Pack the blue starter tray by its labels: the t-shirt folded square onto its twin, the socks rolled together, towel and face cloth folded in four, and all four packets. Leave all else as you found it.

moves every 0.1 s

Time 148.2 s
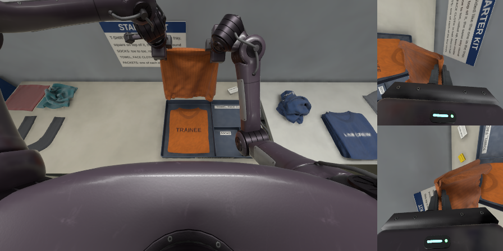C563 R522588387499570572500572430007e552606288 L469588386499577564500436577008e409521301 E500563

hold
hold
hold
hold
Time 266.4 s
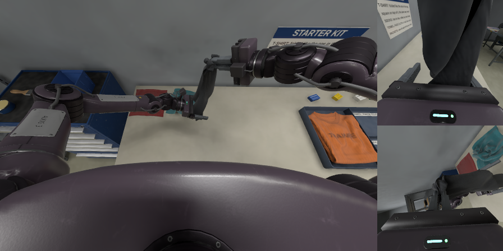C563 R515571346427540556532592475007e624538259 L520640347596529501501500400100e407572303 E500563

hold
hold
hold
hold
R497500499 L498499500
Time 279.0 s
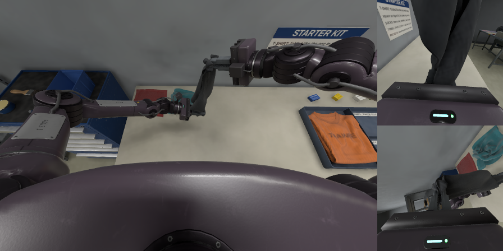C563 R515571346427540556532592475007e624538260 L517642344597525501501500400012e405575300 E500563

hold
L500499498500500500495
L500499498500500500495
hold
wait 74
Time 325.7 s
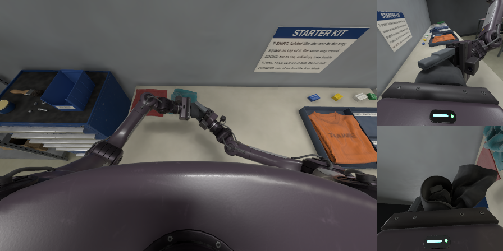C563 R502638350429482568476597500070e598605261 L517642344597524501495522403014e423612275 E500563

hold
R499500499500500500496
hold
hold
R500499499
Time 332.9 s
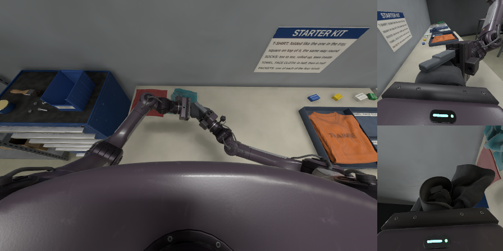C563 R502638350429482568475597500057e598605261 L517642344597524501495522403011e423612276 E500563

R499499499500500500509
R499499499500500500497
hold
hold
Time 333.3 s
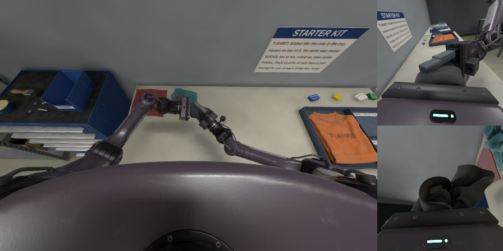C563 R502638350429482568475597500055e598605261 L517642344597524501495522403011e423612276 E500563

R500499499500500500497
R500499499500500500497
hold
hold
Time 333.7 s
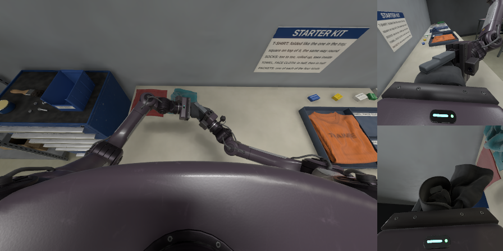C563 R502638350429482568475597500057e598605261 L517642344597524501495522403011e423612276 E500563

R499499499500500500497
hold
R500499499500500500497
R500499499500500500497
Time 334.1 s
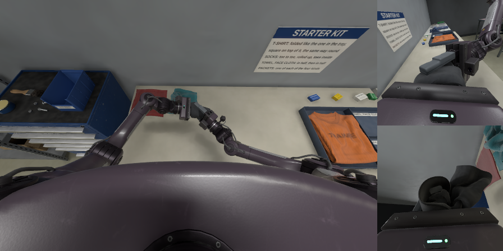C563 R502638350429482568475597500055e598605261 L517642344597524501495522403011e423612276 E500563

hold
hold
R499499498500500500496
R499499498500500500497
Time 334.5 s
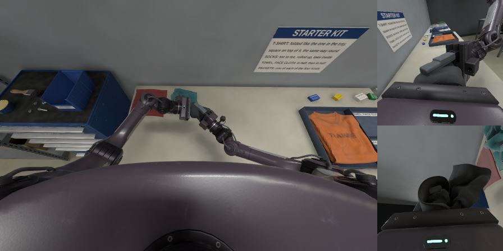C563 R502638350429482568475597500052e597605261 L517642344597524501495522403011e423612276 E500563

R500499499
R500499499
hold
hold
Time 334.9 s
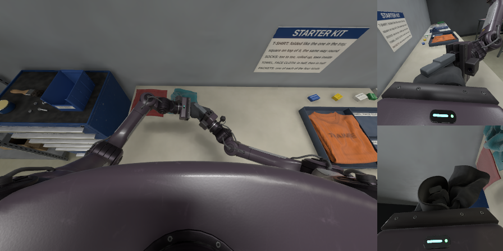C563 R502638350429482568475597500048e597605261 L517642344597524501495522403011e423612276 E500563

hold
hold
hold
hold
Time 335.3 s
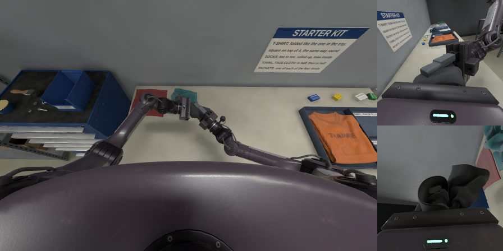C563 R502638350429482568475597500048e597605261 L517642344597524501495522403011e423612276 E500563

hold
R500498499
hold
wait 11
L497500498
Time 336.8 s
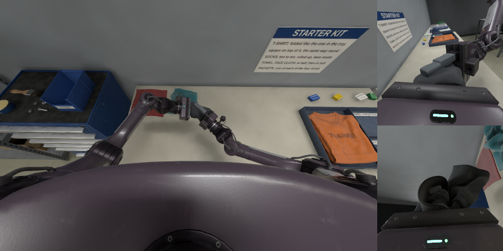C563 R502638350429482568475597500048e598605261 L517642344597524501495522403011e423612276 E500563

L496499498
L494499499
R500499499 L493499499
L492498499
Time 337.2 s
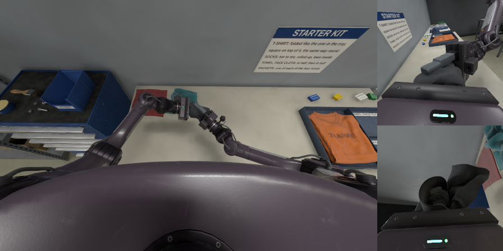C563 R501638350429482568475597500048e597605261 L516642344597524501495522403011e422612275 E500563

L491498499
L491498499
L492498499
L492498498e501500500
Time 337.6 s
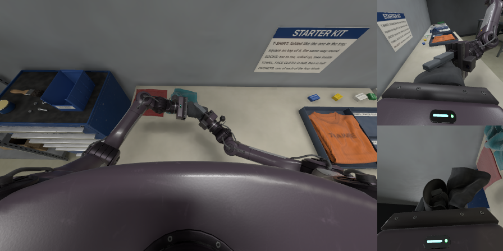C563 R501638350429482568475597500047e597605261 L513641344597524501495522403011e421612275 E500563

L492499498
L493499499
L493498499
L493498499
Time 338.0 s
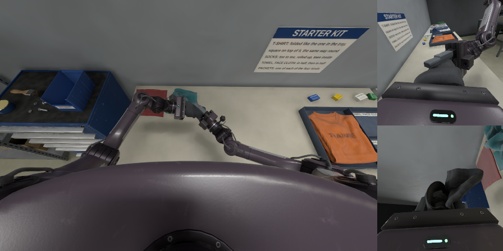C563 R501638350429482568475597500047e597605261 L511640344597524501495522403011e420612274 E500563

L494499498
R500499498500500500497
R500499498500500500496
R501499499500500500509 L499499499
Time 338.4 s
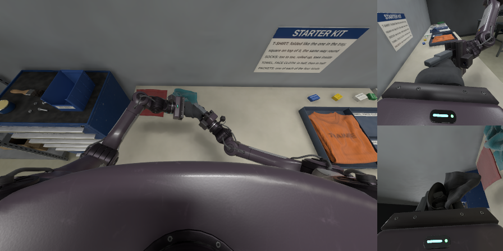C563 R502638349429482568475597500044e598605261 L510640344597524501495522403011e420612274 E500563

R501499499500500499497
R500499499
hold
hold
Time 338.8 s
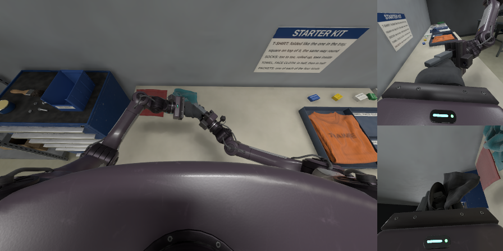C563 R502638350429483568476597500043e598605261 L510640344597524501495522403011e420612274 E500563

hold
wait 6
R500499499501500500505 L501500499
R500500499501500500511 L503500499
L506501499
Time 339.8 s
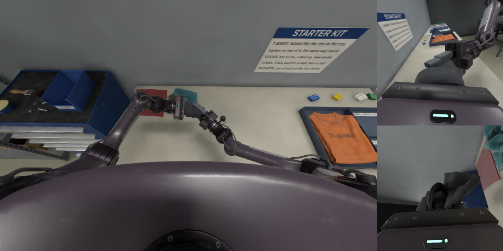C563 R502638350429482568476597501051e598605261 L510640344597524501495522403011e420612274 E500563

R499501498500500501514 L508501498500500500503
L507500498
R499501498 L505500498
hold
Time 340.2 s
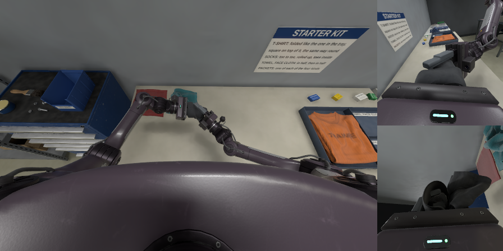C563 R501639349429481568475597500058e597605261 L513641344597524501495522403013e422612274 E500563

hold
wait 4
L501500499
L503500499501500500511
L506501499
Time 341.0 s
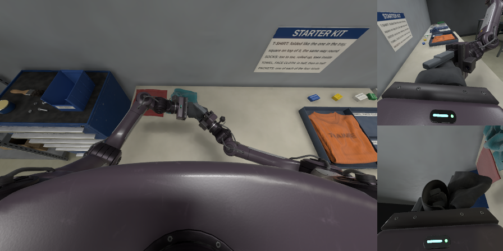C563 R501639349429481568475597500058e597605261 L514641344597524501495523403013e422612275 E500563

L507501499500500500517
L506501499
L505500498
hold
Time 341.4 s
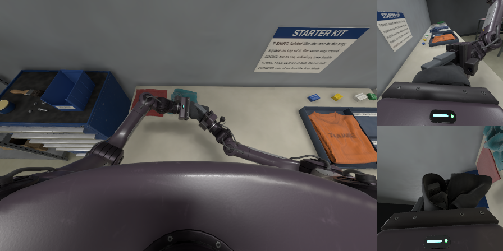C563 R501639349429481568475597500058e597605261 L516642344597524501495523403025e424612275 E500563

hold
hold
hold
hold
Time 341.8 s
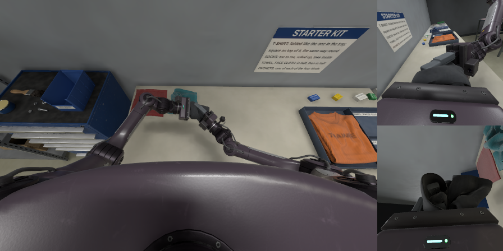C563 R501639349429481568475597500058e597605261 L517642344597524501495523403026e424612275 E500563

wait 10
L500499499500500500495
hold
hold
hold
L499499498500500500492
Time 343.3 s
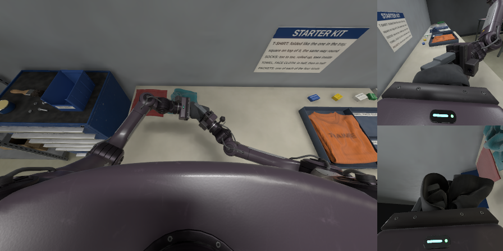C563 R501639349429481568475597500058e597605261 L517642344597524501495522403020e424612275 E500563

hold
L499500499
hold
hold
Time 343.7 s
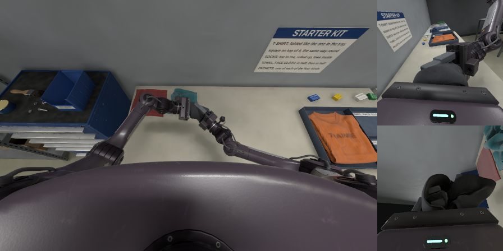C563 R501639349429481568475597500058e597605261 L517642344597524501495522403012e424612275 E500563

hold
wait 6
R500497499500500500510
R501495499500500500520
R501494499
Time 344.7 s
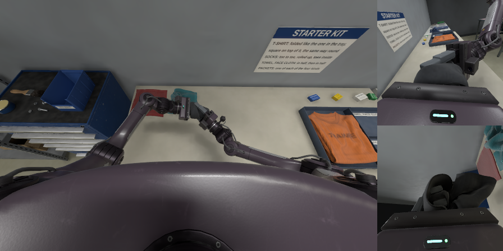C563 R502638349429481568475597500065e597605261 L517642344597524501495522403012e424612275 E500563

R501495499
hold
hold
R499499499
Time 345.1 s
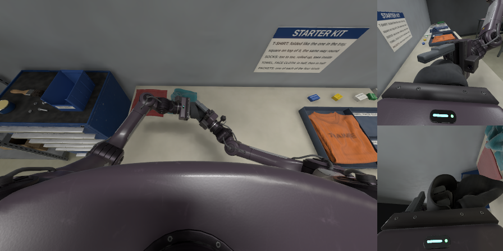C563 R502637350429481568475597500078e598604261 L517642344597524501495522403012e424612275 E500563

hold
hold
hold
hold
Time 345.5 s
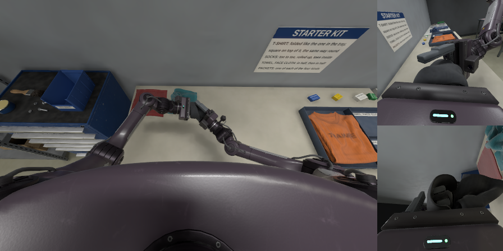C563 R502637350429481568475597500078e598605261 L517642344597524501495522403012e424612275 E500563

hold
hold
hold
hold
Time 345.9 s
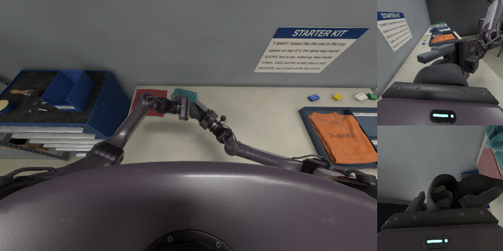C563 R502637350429481568475597500078e598605261 L517642344597524501495522403012e424612275 E500563

hold
R499500499500500499497
R499501499
R499502499500500500496
R499503498
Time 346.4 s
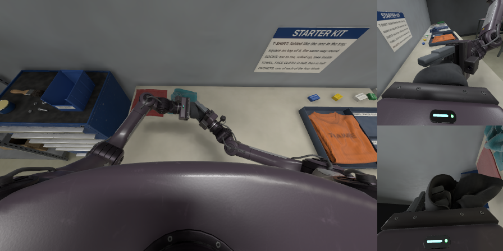C563 R502638350429482568475597500074e598605261 L517642344597524501495522403012e424612275 E500563

R499503498500500500497
R499502499
R499501499500500500497
hold
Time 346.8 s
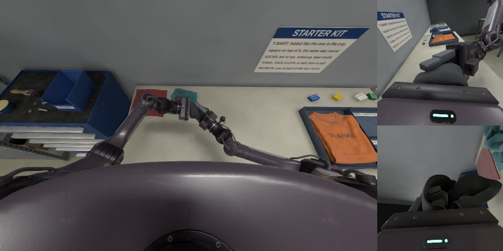C563 R501639349429482568475597500068e597605261 L517642344597524501495522403012e424612275 E500563

R499499499500500500497
hold
R499499499500500500497
hold
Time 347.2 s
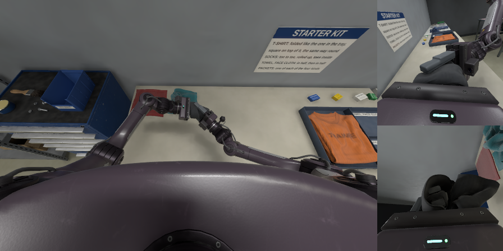C563 R501639350429482568475597500062e597605261 L517642344597524501495522403012e424612275 E500563

R500499499500500500497
hold
R500499499500500500497
hold
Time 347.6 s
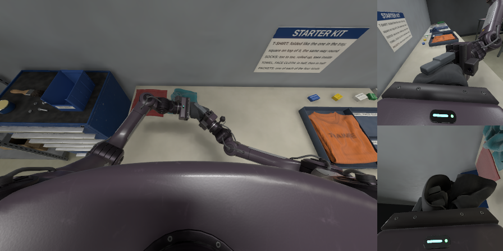C563 R501639350429482568475597500056e597605261 L517642344597524501495522403012e424612275 E500563

R499499499500500500497
hold
R499499498501500500497
hold
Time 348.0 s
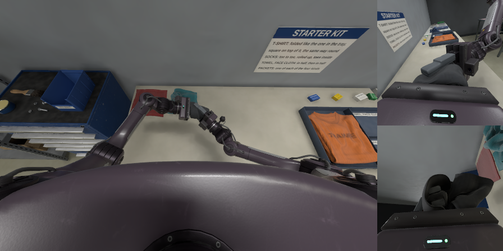C563 R501639349429482568475597500051e597605261 L517642344597524501495522403012e424612275 E500563

R500499499500500500497
R500499499
hold
hold
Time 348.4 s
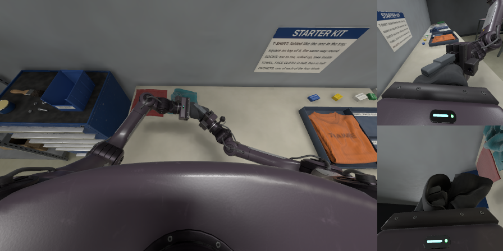C563 R501639350429482568475597500049e597605261 L517642344597524501495522403012e424612275 E500563

hold
hold
hold
hold
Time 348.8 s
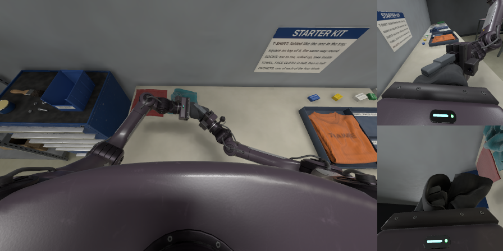C563 R501639349429482568475597500049e597605261 L517642344597524501495522403012e424612275 E500563

L498499498
L497498498
L496498499
L494498499
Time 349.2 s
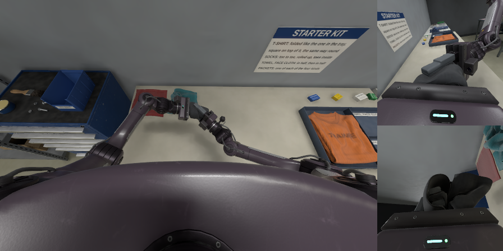C563 R501639349429482568475597500048e597605261 L516642344597524501495522403012e423612275 E500563

L493497499
L493498499
R500500499500500500497 L493498499
R500500499500500500496 L493498499
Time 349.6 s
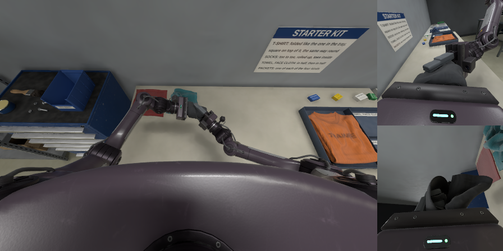C563 R501639350429482568475597500048e597605261 L513641344597524501495522403012e422612274 E500563

R500499499500500500509 L495498499
R500500499500500499490 L496498499
R500500499500500499490
R500499498500500500497
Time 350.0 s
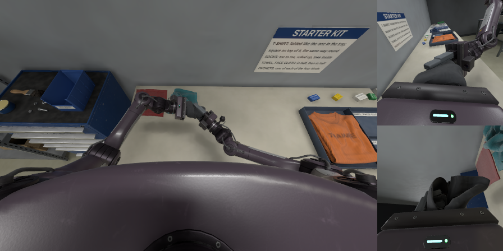C563 R501639350429482568476597500048e597605261 L512641344597524501495522403012e421612274 E500563

R500499498
L500498498
hold
hold
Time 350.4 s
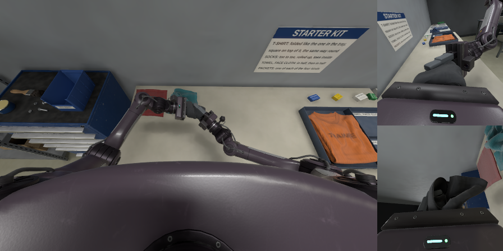C563 R501639350429481568475597501044e597606261 L512641344597524501496522402011e421612274 E500563

hold
hold
R500499499500500500500 L500499499500500500500
hold
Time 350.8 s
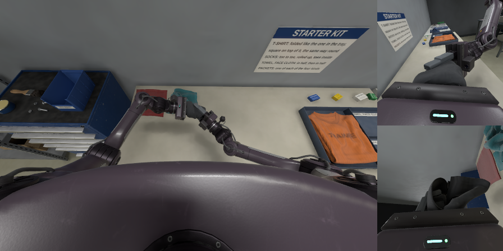C563 R501639350429481568475597501045e597605261 L512641344597524501495522403012e421612274 E500563

hold
L499499498
hold
hold
hold
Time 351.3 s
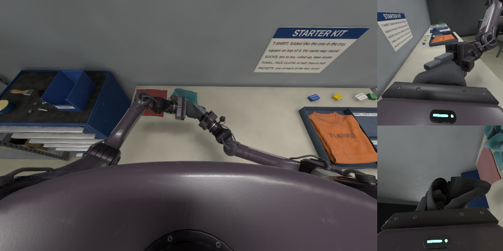C563 R501639350429481568475597501045e597606261 L512641344597524501495522403012e421612274 E500563

hold
hold
hold
hold
R499500499500500500511
R499499499
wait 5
R500499499
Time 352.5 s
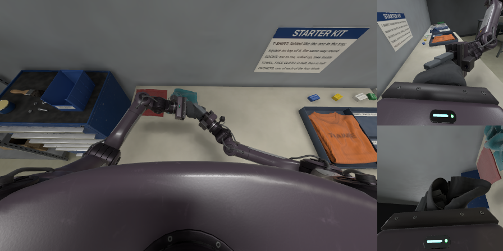C563 R501639350429481568475597500053e597606261 L512641344597524501495522403012e421612274 E500563

hold
hold
R500499499500500500506
R501499499499504500500
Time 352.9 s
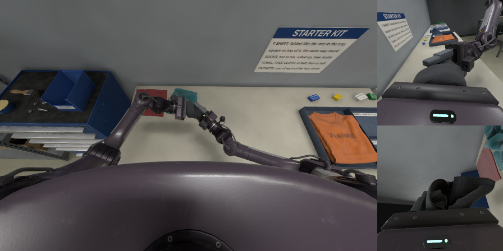C563 R501639350429481568475597500062e597605261 L512641344597524501495522403012e421612274 E500563

R502499500498508500500
R505500501498511500500
R508501502497513500500
R510501503496514500500
